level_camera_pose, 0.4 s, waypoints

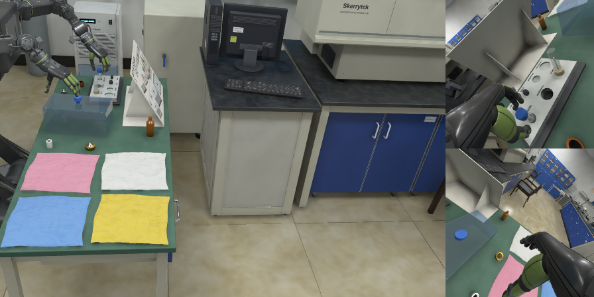R -555 852 1629, 0 100 0, 99 0 10, 96, tips 15 -12 123, 21 106 124, 4 106 125, -13 107 122, -28 104 102. L -556 1026 2235, 1 100 0, -95 1 32, 46, tips 15 -16 125, 24 -77 126, 6 -77 125, -10 -40 65, -22 -39 58. Base. Camera 1918, 5 55 84, 100 -9 0
R361713657500600500599500510096t500500500i500500500m500500500r500500500l500500500 L361756809501600500405501532046t500500500i500500500m500500500r500500500l500500500 B500500500

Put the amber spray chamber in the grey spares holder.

L361754809501600500405501532046t500501500m500499500r500500501l501500501
